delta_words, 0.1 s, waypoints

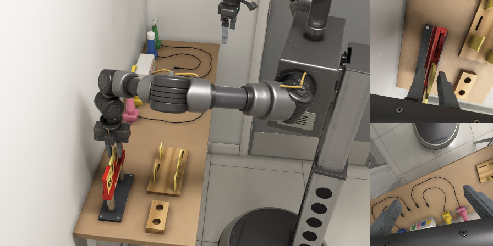R 181 824 1520, 0 100 0, -33 0 -95, 110. L -218 1045 1084, 0 100 0, 99 0 -11, 22. Base. Camera 1239, 1 64 77, 100 -2 0

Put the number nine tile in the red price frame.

R right 0 L right 4 up 34 cw 1 B500500500
